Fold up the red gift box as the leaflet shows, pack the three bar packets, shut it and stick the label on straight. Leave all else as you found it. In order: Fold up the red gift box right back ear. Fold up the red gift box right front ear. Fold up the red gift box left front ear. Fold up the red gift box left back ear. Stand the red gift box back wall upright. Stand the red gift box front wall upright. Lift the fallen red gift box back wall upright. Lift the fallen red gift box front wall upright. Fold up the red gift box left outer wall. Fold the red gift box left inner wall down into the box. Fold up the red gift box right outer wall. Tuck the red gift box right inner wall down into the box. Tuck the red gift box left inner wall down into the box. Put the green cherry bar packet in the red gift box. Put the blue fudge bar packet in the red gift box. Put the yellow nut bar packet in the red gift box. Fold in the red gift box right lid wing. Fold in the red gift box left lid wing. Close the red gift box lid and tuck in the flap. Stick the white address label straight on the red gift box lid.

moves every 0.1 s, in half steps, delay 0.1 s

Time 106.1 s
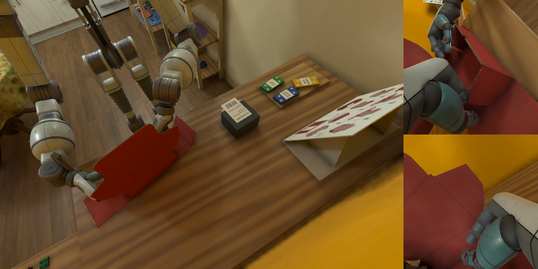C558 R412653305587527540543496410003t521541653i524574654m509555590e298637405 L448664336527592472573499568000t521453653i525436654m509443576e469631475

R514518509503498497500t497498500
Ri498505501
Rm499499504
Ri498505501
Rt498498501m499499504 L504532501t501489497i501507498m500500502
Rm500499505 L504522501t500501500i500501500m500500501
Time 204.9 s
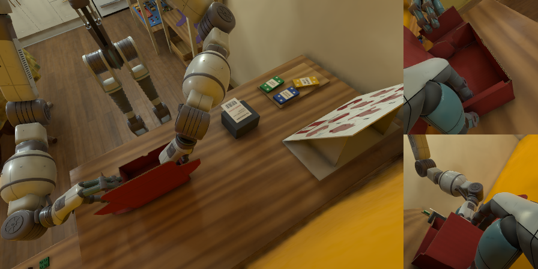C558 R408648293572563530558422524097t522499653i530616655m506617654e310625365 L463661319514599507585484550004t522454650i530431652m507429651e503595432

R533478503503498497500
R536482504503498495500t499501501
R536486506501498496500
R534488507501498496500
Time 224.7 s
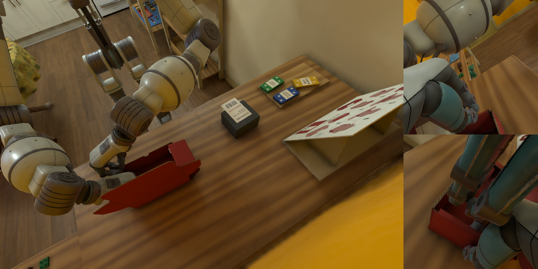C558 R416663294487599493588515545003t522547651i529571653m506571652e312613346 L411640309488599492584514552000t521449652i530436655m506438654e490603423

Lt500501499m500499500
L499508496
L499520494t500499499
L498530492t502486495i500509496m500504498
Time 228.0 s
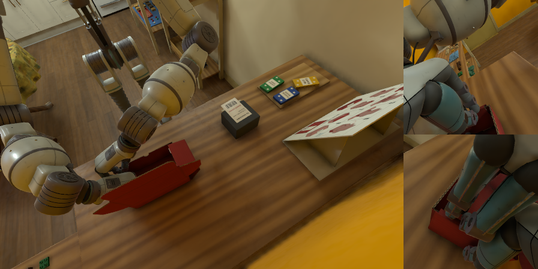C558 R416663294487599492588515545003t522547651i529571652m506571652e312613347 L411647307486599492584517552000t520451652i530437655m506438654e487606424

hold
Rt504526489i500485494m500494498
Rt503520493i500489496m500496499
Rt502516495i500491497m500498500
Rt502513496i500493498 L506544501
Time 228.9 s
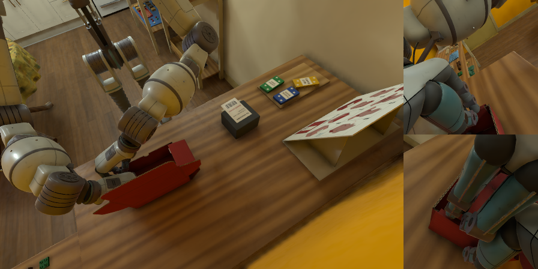C558 R416664294486599492588516545005t522546651i529571653m506572653e312613347 L411648307486599492584516552000t520451652i531437654m506438654e487606424

Rt501508498
hold
Ri500495499m500498499
Rt501506498i500496499
Rt501505499i500497499m500499500 L506542501
Rt501503500i500498500
Rt501503500i501499500
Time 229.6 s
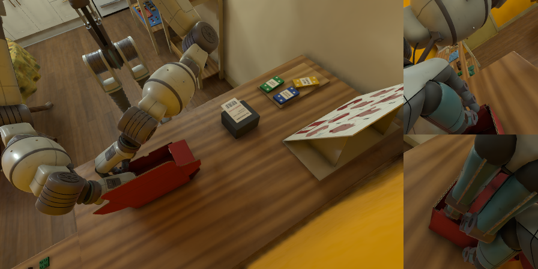C558 R416664294486599492588516545006t522545651i529572653m506572653e312613347 L411648307486599492584516552000t520451652i531437654m506438654e487606424

Rt501502500m501500500
Rt501503499m500499500
Rm500499500
hold
L506544501
Rt501502500 L506546501
L506550501
L506552501
L506554501
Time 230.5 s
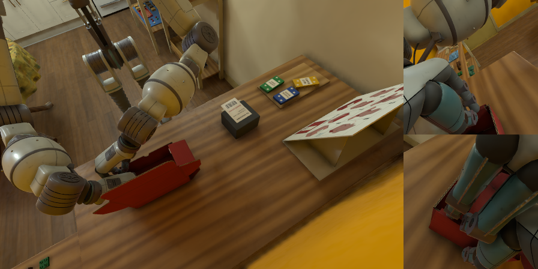C558 R416664294486599492588516545007t522545652i530572654m506573653e312613347 L411648307486599492584516552000t520451652i531437654m506438654e487606424

Lm500499500
hold
hold
Rt501506498i499496499m500498499 L507520503
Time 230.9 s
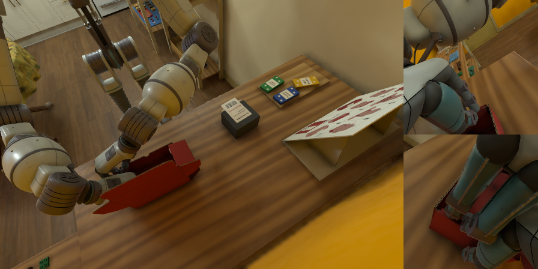C558 R416664294486599493588516545007t522545652i530572654m506573653e312613347 L411648307485599492584517552000t520451652i531437654m506438654e486606424

Rt502517494i499489497m501494498 L507488503
Rt504529488i499482493m501490496 L498468509
Rt505534485i500480492m501490496 L489452513t502486495i499510496m500504498
R496500501i500480491m500490495 L489468513t501491498i499507498m500503499
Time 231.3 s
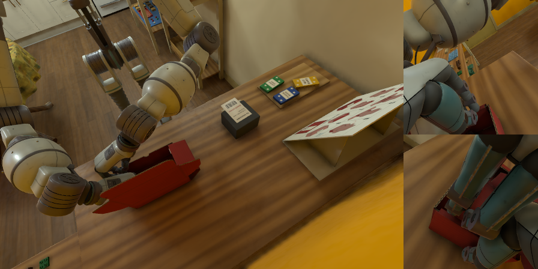C558 R416664294486599493588515545004t522546652i529570653m506571653e312613346 L411645308487599493584514552000t521450652i531436654m506437654e488605423

R495496505t503526490i499485494m500492497 Lt501499500i500501500m500499500
Rt500509497i499495498m500497499 L498506502t501501501
R498504502t499499500i499500500m501500500 Lm500499500
Rt500499500m500500499
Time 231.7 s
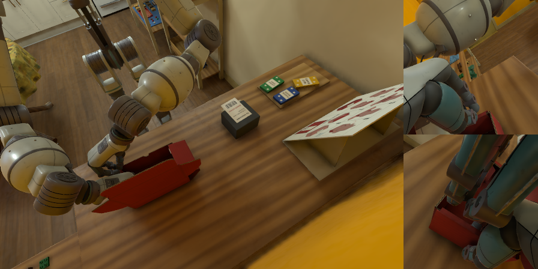C558 R416663294486599492588516545004t523546652i530571654m506571653e311613346 L410640309488599492584514552000t520450652i531436655m506437654e489604423

Rt500499500i499500500m500501500 Lt501499499
Ri500501500m500501500
Rt500498500i500503500m500503500
Rt500492500i500508500m500507500
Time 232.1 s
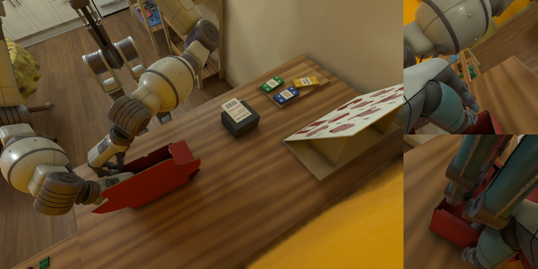C558 R416663294486599492588516545008t522544653i529572654m506573653e311613346 L410640309488599492584514552000t520450652i531436655m506436654e489604423

Rt499486500i500514500m500511501
Ri500511500m499510501
Ri500506501 Lt501498500
Rt500498500m500503500
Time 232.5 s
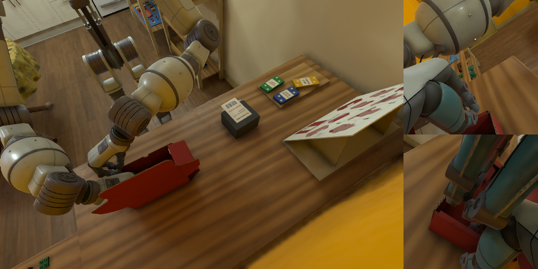C558 R416663294486599492588516545032t521532653i530585654m506583654e311613346 L410640309488599492584514552000t520451652i531436655m506436654e489604423

Li499502499
Rm500501500
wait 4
R497504505 L499504504
hold
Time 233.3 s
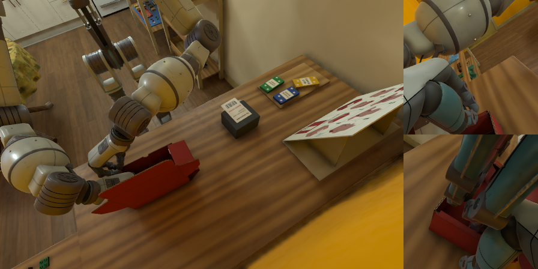C558 R416663294486599493588516545036t521530653i529586655m506586654e311613347 L410640309488599492584514552000t520450652i530436654m506436654e489604424

hold
L498502500
hold
Ri501501499
L514492509t501500500i500501500m500499500
Ri501501500 L545474527t501507501i500492501m500491501
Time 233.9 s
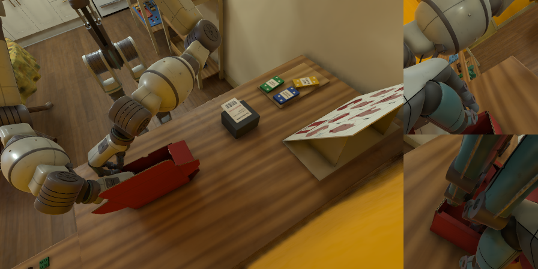C558 R415663295486599493588516545036t521530653i530586654m506586654e311613347 L410641310488599492584514552000t520450652i530436654m506436654e489604424

R500492500502500498500 L576462538t501515501i500480502m500484501
R500472502503500493500 L595470540498502502500t501517501i500480501m500484500
R498450500506500488500 L601484539499506504500i500488499m500487500
R496436499507500486500i499499500 L604494534
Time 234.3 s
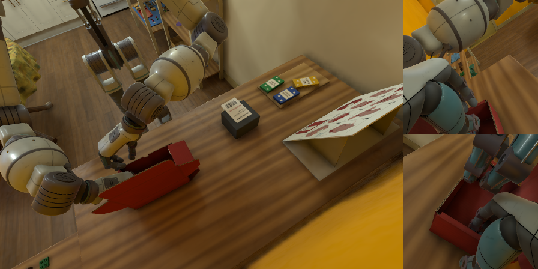C558 R415661295488599494588513545036t521530653i531587654m506586654e310613347 L422635316488599492585515551022t521463653i530419656m506422654e497601432

R492430502511500483500 L604496532501506504500i500499499e546474551
R486422511512500479500 L603496530499506504500
R479418527515500474500 L605494532
R469420544516500470500 L604496534500504502500
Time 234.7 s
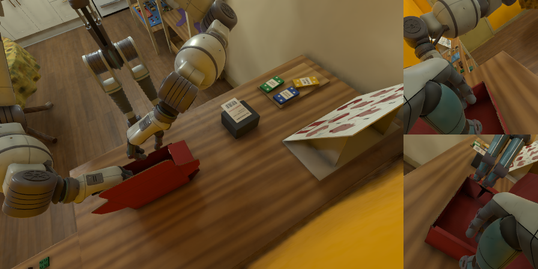C558 R414647295500600499589500546036t521530653i530586654m506586654e306611347 L443633322485598491586518547033t521469653i530416654m506415655e507597443

R469438544515500474500 L586496528500504502500
R481468527509500486500 L546496514
hold
hold
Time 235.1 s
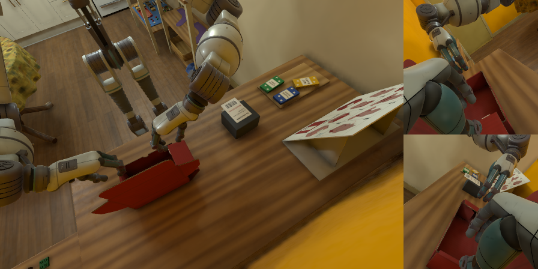C558 R410634303517598507587482545036t521530653i530586654m506586654e297613352 L460632328483598491587520546033t521469653i530415654m506415655e512594450

hold
R498500500502500500500
R498500502
hold
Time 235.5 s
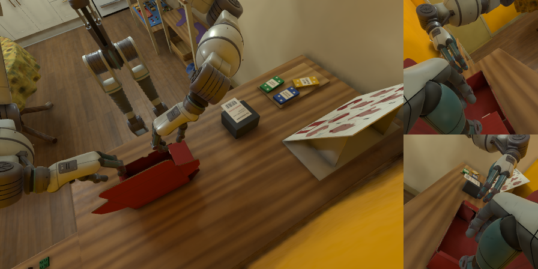C558 R410634303517598509587481545036t521530653i530586654m506586654e297613352 L459632328483598491587519546033t521469653i530415654m506415655e512594450

L500498500
hold
hold
hold
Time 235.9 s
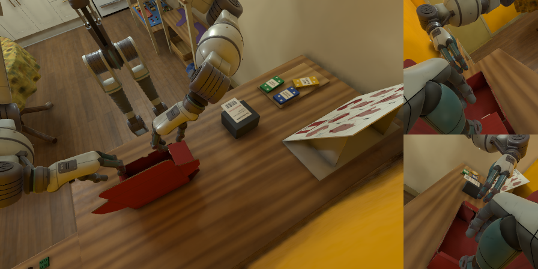C558 R410634303517598509587481545036t521530653i530586654m506586654e297613352 L459632328483598491587519546033t521469653i530415654m506415655e512594450

R517530474494500512500 L527508502493498514500t500501500i500499500m500499500
R534558451489500523500 L554516502484496528500t500504500i500496500m500496500
R538572451488500527500 L573528504479492535500t500508500i500492500m500493500
R528568469489500523500 L572530502480492537500t500509500i500491500m500491500
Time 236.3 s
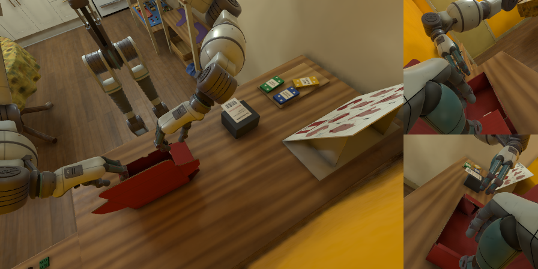C558 R412640299510599506588489545036t521530653i530586654m506586654e302612348 L463632328475596486584528545036t521470653i530414654m506414655e511596454

R511560485489500517500 L563538498480494537500m500494500
R503556497490500510500 L546548496479496535500
R500550500493500508500 L528562490482496531500
R500546502495500507500i500499500m500499500 L515568484485498526500
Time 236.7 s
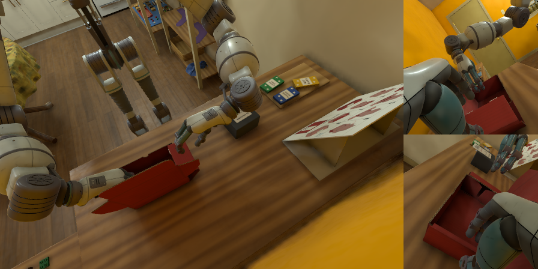C558 R416652294497600499589503546036t521530653i530586654m506586654e308611346 L475639327453583472572555543053t521478653i530405654m506405655e505605459

R502528500t500504500i500496500m500495500 L498562480488500519500e458532468
R502512500i500496500 L487550478491500514500e467522471
Ri500496500m500495500 L487528487
Rt500503500i500496500m500495500
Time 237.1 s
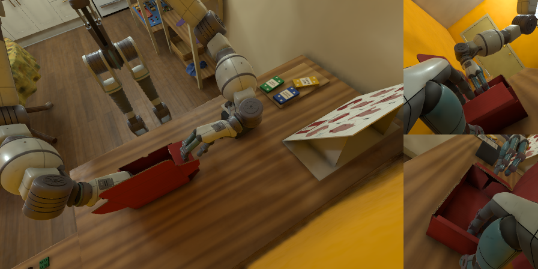C558 R416659294494600497589507545030t521532653i530583654m506583654e309612347 L475651323441572464562569537053t521479653i530405654m506405655e496612453

Rt500503500i500496500m500495500 L498500500
Rt500503500i500495500m500495500
Rt500503500i500495500m500495500
Rt500503500i500495500m500495500
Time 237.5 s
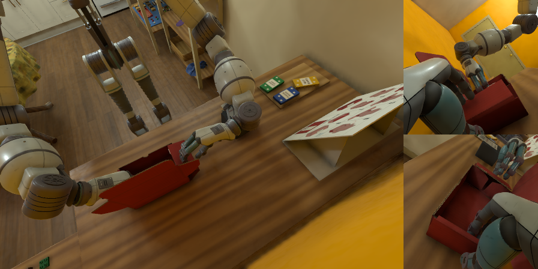C558 R416659294494600497589507545021t522536653i529578655m506577654e309612347 L474652323441572464561570537053t521479653i530405654m506405655e495612452

Rt500503500i500495500m500495500
Rt500504500i500495500m500495500
Rt500504500i500495500m500495500
Rt500504500i500495500m500495500
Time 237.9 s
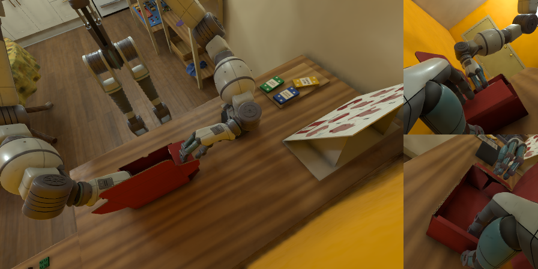C558 R416659294494600497589507545011t522539653i529572655m506571655e309612347 L474652323441572464562569537053t521479653i530405654m506405655e495612452

Rt499499500i500495500m500500499 L502500500
R500498498t500502499i500499499m500499499
Rt500507498i500497498m500498499 L502500498
Rt501512497i500495498m500496499
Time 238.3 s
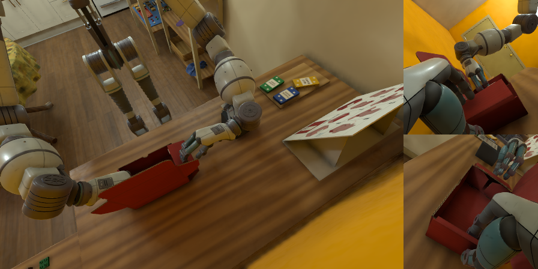C558 R416658294494600497589507546008t522540653i530568655m506568654e309612347 L475652323441572464562569537053t521479653i530405654m506405655e495612452

Rt501512497i500494498
Ri500493498m500496498
Rt501511497m501495498
L494498499
L482496494498500502500
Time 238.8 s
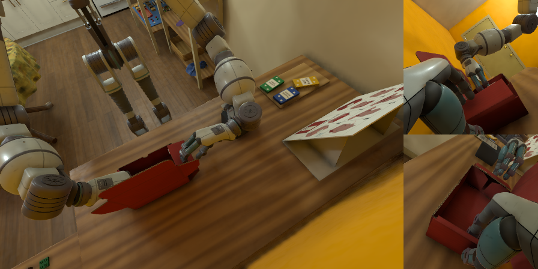C558 R416658294494600497589507546005t522542653i530567654m506568654e309612346 L475652322441572464562569537053t521479653i530405654m506405655e495612452

L473490488
L470486484498500502500
L471480482t500499500i500502500m500502500
L471482482500500500500t500498500
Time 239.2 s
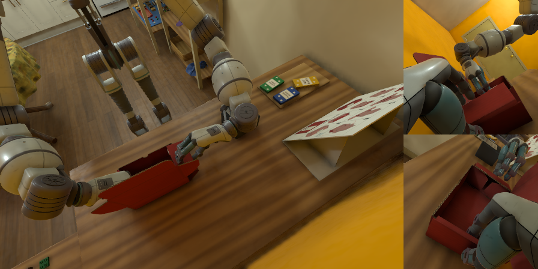C558 R416658294494600497589507545005t522542653i530567654m506567654e309612346 L470650320440571463561570537053t521479653i530405654m506405655e494613451

L471486482502500498500i500503500m500503500
L469490482503500495500t500495500i500501500m500501500
L475496487505500493500t501492499i500502500
L486502493505502493500
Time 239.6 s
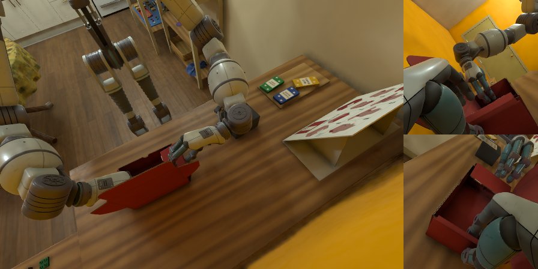C558 R416658294494600497589507545005t522542653i530567654m506567654e309612346 L465647317441572464562569537049t521478653i530408654m506408655e493613449

L495510497506502488500t500494499i500503499m500502499
L498514498510502481500t500495500i500503500e523478493
L496518499513504477500t500496500m500502500
L495516497515504474500i500502500m500502500
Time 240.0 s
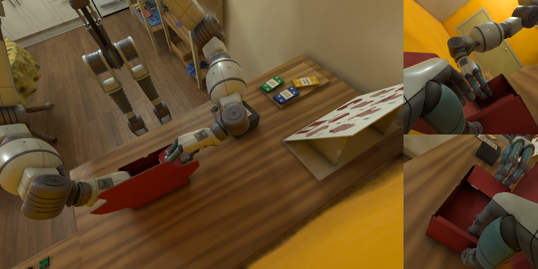C558 R416658294494600497589507545005t522542653i530567654m506567654e309612346 L463649316447579469568562540041t522471653i530411654m506409654e495611448

L493520497515504474500t500497499i500502499m500503500
L495518497513504477500i500502500
L498516498512502479500i500502500m500502500
L498518500510502481500
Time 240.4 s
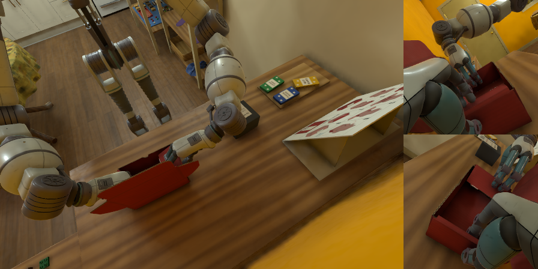C558 R416658294494600497589507545005t522542653i530567654m506567654e309612347 L462653316461589478578545543035t522467652i530413654m506412654e499606445

L498516502508502482500t500498500m500501500
L500512502507502484500
L502506500507502486500i500501500m500501500
L504504499507502486500i500502500
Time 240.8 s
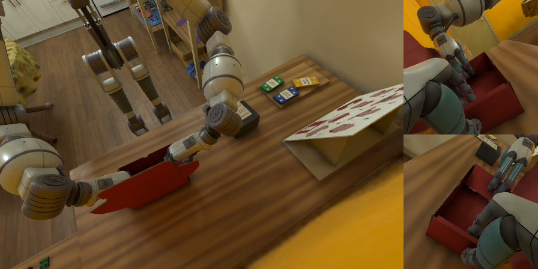C558 R416658294494600497589507545005t522542653i530567654m506567654e309612347 L463657316472595485584532544032t522466652i530414654m506413654e501603443

L502504502507502486500t500499500
L502504502507500486500m500502500
L502502502506500490500t500499500
L502502502t500499500i500502500
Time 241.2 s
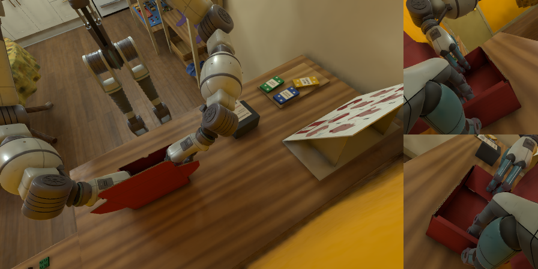C558 R416658294494600497589507545005t522542653i530567655m506567654e309612347 L463657317481598490587522545030t522465652i530415654m506414654e503601441

Lt500498500i500502500
Lt500497500i500503500m500502500
Lt500497500i500504500m500503500
Lt500496499i500505499m500503499
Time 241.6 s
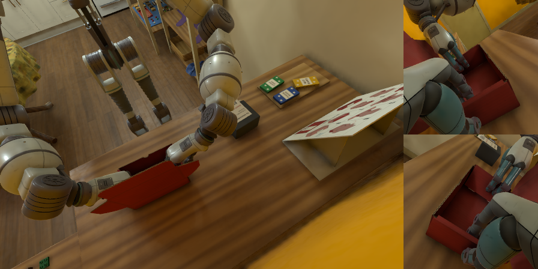C558 R416658294494600497589507545005t522542653i530567655m506567654e309612347 L464658317483598491587519545027t522463652i530416654m506415654e503600440

Lt500495499i500506499m500504499
Lt500495499i500506498m500504499
Lt500495499
Lt500495499i500505499m500503500
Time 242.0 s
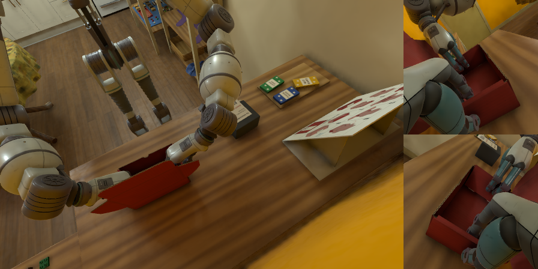C558 R416658294494600497589507545005t522542653i530567655m506567654e309612346 L464658317483598491587519545019t522458651i530419654m506418654e503600440

Lt500494499i500505499m500503500
Lt500494498i500506499m500503499
Lt500493498i500507499m500504499
Lt501492498m500504499
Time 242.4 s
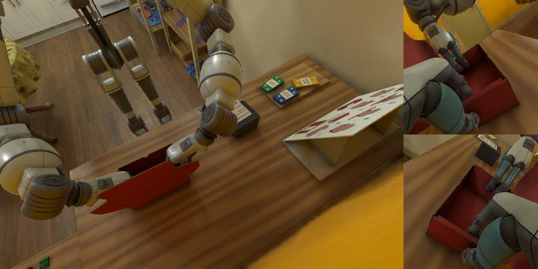C558 R416658294494600497589507545005t522542653i530567655m506567654e309612346 L464658317483598491587519545013t522455651i530423653m506421653e503600440

Lt501492498i500506498
Lt501491497i499506498m500503499
Lt501490497i499507498m500503499
Lt501490497m500503499
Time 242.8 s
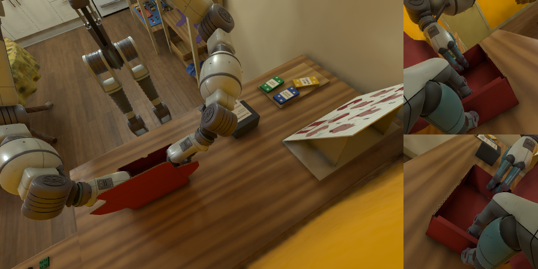C558 R416658294494600497589507545005t522542653i530567654m506567654e309612346 L464658317483598491587519545007t522452650i530426653m506424653e503600440

Lt501489497i500508498m500504500
Lt501487496i500509497m500504499
Lt502486495m500505498
Lt502484495i500510497m501506498
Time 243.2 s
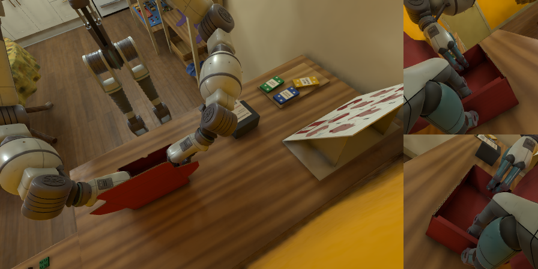C558 R416658294494600497589507545005t522541653i530567654m506567654e309612346 L464658317483598491587519545005t522451651i529427653m506426653e503600440

L497504503500500498500t502484494i500511496
Rt502512497i500495498m500495498 L495510505502500498500t502483494i500512496
L495514507t502481493i500513495m500507497
L495516507502500498500
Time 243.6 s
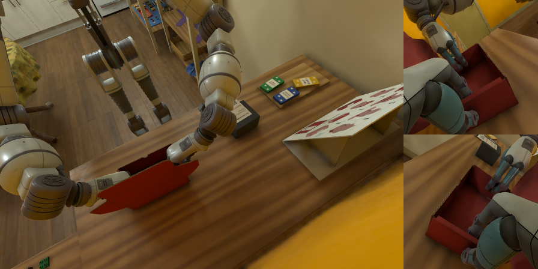C558 R416658294494600497589507545005t522541653i530567654m506567654e309612346 L464658317484598491587518545004t522451651i530427653m506426653e503600441

L495518505505500493500t502480492i499514495m500508497e505496497
L493522506506502488500e506492490
L495524503507502486500t503479491i500515494
L495526503509500486500t504478491i500516494
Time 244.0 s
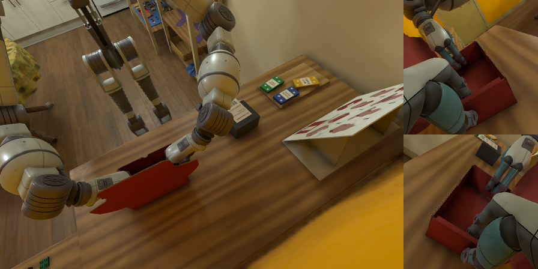C558 R416658294494600497589507546005t522541653i530567654m506567654e309612347 L464658318489599493588513545003t521450651i529427653m506426653e504599440

L492528502511500485500
L492530502511500483500t504477490i500517493m500509496
L492530502511502483500t504476489i500518493
L494526501509502484500t504474489
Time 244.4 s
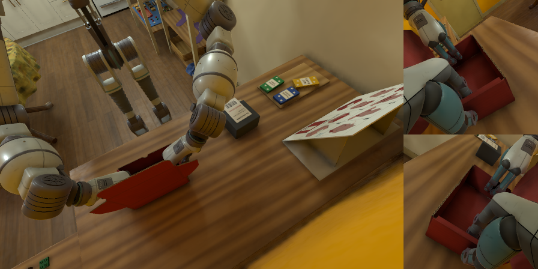C558 R415659294494600497589507546005t522541653i530567654m506567654e309612347 L463660318499600499589502546003t521451651i530428653m506427653e505596437

L496526501509500484500
L497526503509500484500t505472488i499518493m501509497
L497526503509500486500t505471487i499519492
L498526502509500486500
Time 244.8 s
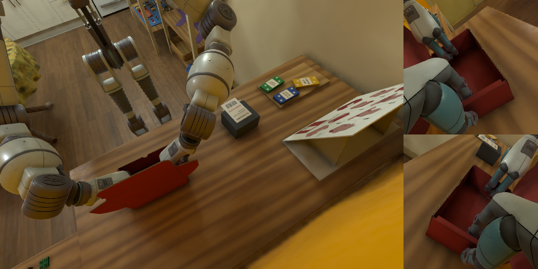C558 R415658294494600497589507545005t522541653i530567654m506567654e309612347 L463660318509600503588491546003t521452651i529429653m506428652e505594433

L498526502
hold
hold
Rt501506498i500498499m500498498
Rt500501500i500501500m500499500
